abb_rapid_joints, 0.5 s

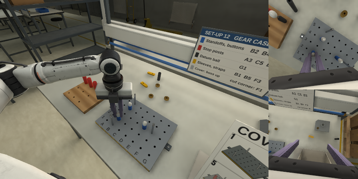R joints 124 64 -91 110 -81 105 -117, 438 -334 309, 28 -9 -95, -31 -95 0, 128. L joints 73 50 -75 113 81 -96 83, 418 216 64, 0 0 -100, 37 -93 0, 16. Torso joints 375. Base. Camera 148 31 501, 69 27 -67, 37 -93 0
T_ROB_R: MoveAbsJ [124.1,64.0,-90.9,109.8,-81.3,105.2,-116.7], vmax, fine, tool0;
T_ROB_R: g_MoveTo 128.0;
T_ROB_L: MoveAbsJ [73.5,50.2,-75.0,113.0,81.2,-96.1,82.9], vmax, fine, tool0;
T_ROB_L: g_MoveTo 16.2;
Set_torso [375.0];
Set_base [0.0,0.0,0.0];

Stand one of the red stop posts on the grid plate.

T_ROB_L: MoveAbsJ [73.4,50.2,-75.1,113.0,81.1,-96.0,82.9], vmax, fine, tool0;
T_ROB_L: g_MoveTo 31.2;
Set_base [0.1,0.0,0.0];
